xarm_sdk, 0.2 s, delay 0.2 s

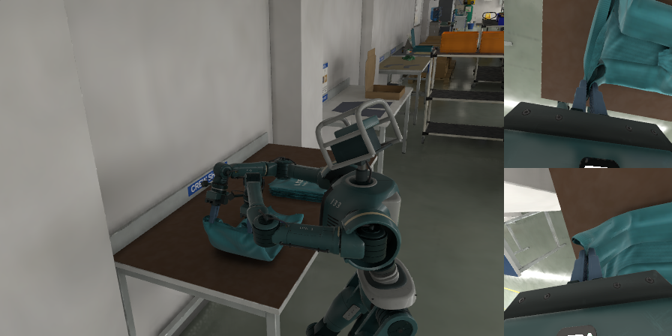R 569 -239 996, 24 28 -93, -39 -85 -36, 4. L 410 -156 994, 8 -3 -100, -43 -90 -1, 8. Base. Camera 346 1311 1829, 3 -93 -37, -100 -2 -5
right.set_servo_cartesian([569.3, -239.2, 996.3, -158.9, -5.4, -26.9])
right.set_gripper_position(34)
left.set_servo_cartesian([410.1, -156.4, 994.3, -179.7, -4.8, -25.6])
left.set_gripper_position(60)
base.move(0.0, 0.0, 0.0)

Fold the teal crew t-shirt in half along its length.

right.set_servo_cartesian([567.3, -243.3, 998.9, -150.2, -5.3, -27.1])
right.set_gripper_position(0)
left.set_servo_cartesian([408.9, -156.9, 997.1, -179.7, -4.8, -25.7])
left.set_gripper_position(62)
base.move(0.0, -0.1, 0.0)
